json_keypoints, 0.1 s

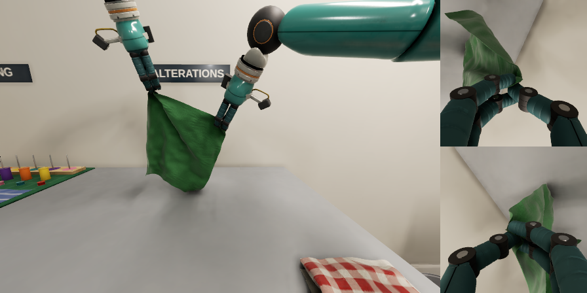R 639 -9 997, 55 33 -76, -82 40 -42, 0, tips 0 -1 141, 12 2 143, -12 6 145. L 649 193 1107, 55 -9 -83, 80 35 49, 0, tips 0 2 142, 12 -5 146, -12 -1 144. Base. Head 0 12. Camera 196 0 1020, 98 0 -20, 0 -100 0
{"right": {"points": [572.6, -48.7, 1089.0, 647.1, -12.5, 1001.6, 630.8, -4.5, 993.2], "thumb": [0.0, -1.2, 140.9], "index": [11.5, 2.2, 143.0], "middle": [-11.5, 6.3, 145.1]}, "left": {"points": [583.3, 203.6, 1207.0, 657.0, 196.7, 1112.0, 641.0, 189.8, 1102.2], "thumb": [0.0, 1.7, 141.8], "index": [11.5, -5.3, 145.6], "middle": [-11.5, -1.0, 143.6]}, "base": [0.0, 0.0, 0.000], "head": [0.001, 0.201]}

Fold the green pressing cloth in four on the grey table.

{"right": {"points": [585.4, -48.1, 1107.0, 656.9, -16.6, 1015.4, 640.0, -10.4, 1006.6], "thumb": [0.0, 14.4, 131.0], "index": [11.5, -9.8, 137.0], "middle": [-11.5, -11.2, 135.8]}, "left": {"points": [594.1, 212.0, 1195.0, 665.6, 204.6, 1098.3, 649.0, 199.2, 1088.5], "thumb": [0.0, -16.1, 130.7], "index": [11.5, 13.1, 136.3], "middle": [-11.5, 11.6, 137.1]}, "head": [0.001, 0.204]}
